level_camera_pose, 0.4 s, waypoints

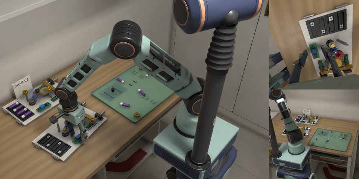R -247 1026 914, 4 100 6, -83 0 56, 60. Base. Camera 1068, 0 64 77, 100 0 0
R438756479504600506417500556060 B500500500

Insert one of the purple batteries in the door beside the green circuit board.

R438746481504600506418499557060
